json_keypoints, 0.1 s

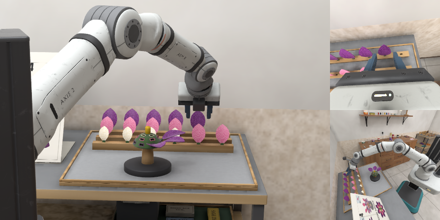R 631 -617 91, 62 -28 -74, -40 -92 1, 47. Camera -757 -1 464, 91 -34 -23, -34 -94 1
{"arm": {"points": [556.5, -583.9, 179.5, 644.0, -586.2, 90.9, 617.4, -647.6, 91.5]}}

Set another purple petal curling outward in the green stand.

{"arm": {"points": [566.2, -586.8, 168.1, 654.6, -587.2, 79.5, 626.2, -652.5, 80.1]}}
